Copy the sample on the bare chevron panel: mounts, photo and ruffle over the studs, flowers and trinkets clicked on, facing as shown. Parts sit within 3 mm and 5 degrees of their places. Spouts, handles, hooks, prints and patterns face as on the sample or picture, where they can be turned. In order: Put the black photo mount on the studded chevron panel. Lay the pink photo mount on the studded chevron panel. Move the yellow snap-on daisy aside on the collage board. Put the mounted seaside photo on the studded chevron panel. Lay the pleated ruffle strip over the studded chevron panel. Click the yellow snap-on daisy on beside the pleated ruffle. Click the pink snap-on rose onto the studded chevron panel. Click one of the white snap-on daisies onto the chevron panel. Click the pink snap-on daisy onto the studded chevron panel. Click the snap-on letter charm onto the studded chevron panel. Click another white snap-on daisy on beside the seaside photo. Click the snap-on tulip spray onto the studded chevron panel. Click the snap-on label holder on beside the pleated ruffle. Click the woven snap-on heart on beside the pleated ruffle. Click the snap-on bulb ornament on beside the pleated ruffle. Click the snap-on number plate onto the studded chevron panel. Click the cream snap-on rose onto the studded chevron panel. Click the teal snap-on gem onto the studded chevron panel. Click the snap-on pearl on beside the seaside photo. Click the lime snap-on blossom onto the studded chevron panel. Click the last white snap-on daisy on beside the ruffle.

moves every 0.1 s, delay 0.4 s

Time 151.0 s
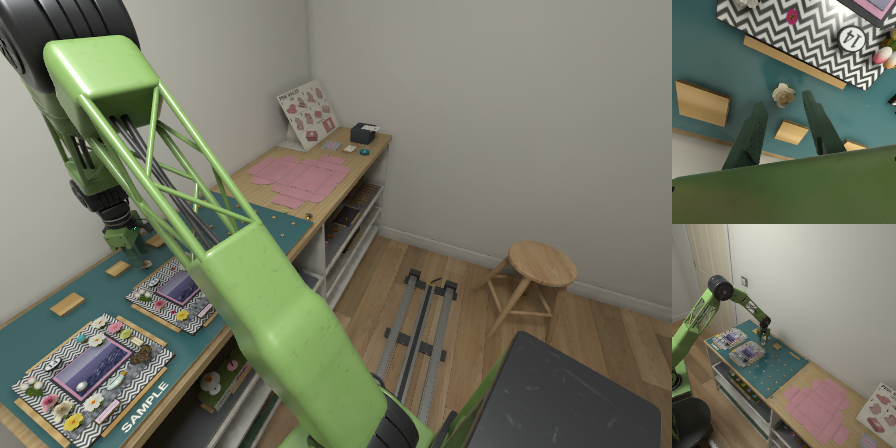C539 R357658398500600500522500402046e420510352

R500515500
R500512500
R500508500
hold
hold
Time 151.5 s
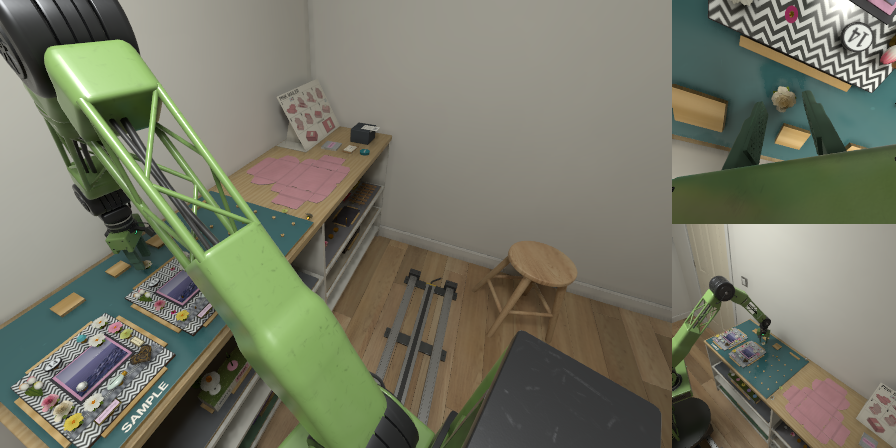C539 R357662398500600500520500402046e418512353

R500500500500500500480
hold
hold
hold
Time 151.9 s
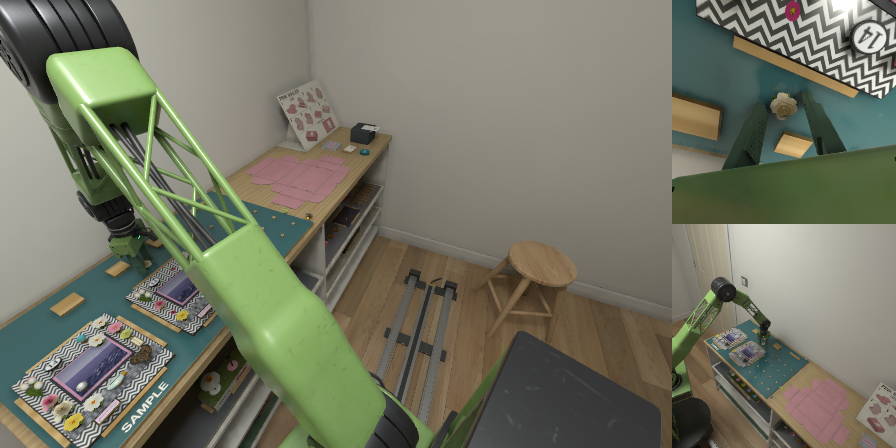C539 R357666398500600500520500402046e417513355

hold
hold
hold
hold
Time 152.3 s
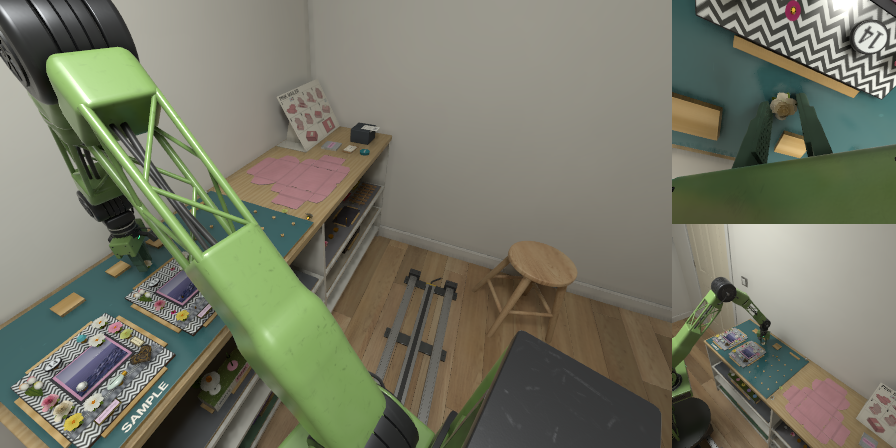C539 R357666398500600500520500402031e417513355

R501494498500498500500
R504487495500494500500
R511478488500484500500
R518474481500473500500
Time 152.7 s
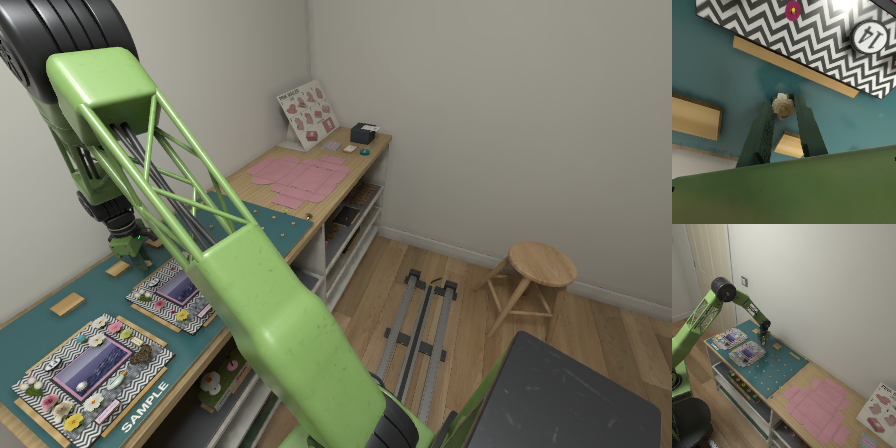C539 R357666398500600500520500402027e417513355

R524479475500464500500
R528490471500460500500
R529498470500458499500
R529499469500457500500
